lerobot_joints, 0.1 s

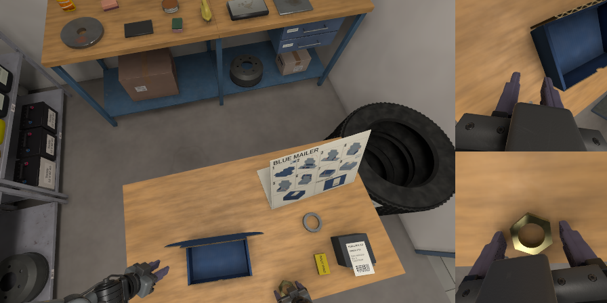R joints 12 50 -116 96 24 -41 63, 34 -253 16, 15 8 -98, 45 -89 0, 82. L joints -18 69 -77 118 20 -23 56, 75 231 140, 26 -37 -89, -32 -91 28, 34. Torso joints 750. Base. Camera 216 6 997, 36 4 -93, 11 -99 0
{"right_j1.pos": 12.0, "right_j2.pos": 49.7, "right_j3.pos": -116.4, "right_j4.pos": 95.6, "right_j5.pos": 24.5, "right_j6.pos": -41.0, "right_j7.pos": 63.0, "right_grip.pos": 88, "left_j1.pos": -18.2, "left_j2.pos": 69.0, "left_j3.pos": -76.8, "left_j4.pos": 118.2, "left_j5.pos": 20.3, "left_j6.pos": -22.7, "left_j7.pos": 55.8, "left_grip.pos": 36, "t1.pos": 750.1, "forward.pos": 0.0, "left.pos": 0.0, "turn_left.pos": 0.0}

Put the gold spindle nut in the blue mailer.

{"right_j1.pos": 12.0, "right_j2.pos": 49.8, "right_j3.pos": -116.4, "right_j4.pos": 95.6, "right_j5.pos": 24.5, "right_j6.pos": -41.0, "right_j7.pos": 63.1, "right_grip.pos": 46, "left_j1.pos": -18.2, "left_j2.pos": 69.0, "left_j3.pos": -76.8, "left_j4.pos": 118.2, "left_j5.pos": 20.3, "left_j6.pos": -22.7, "left_j7.pos": 55.8, "left_grip.pos": 36, "t1.pos": 750.1, "forward.pos": 0.0, "left.pos": 0.0, "turn_left.pos": 0.0}
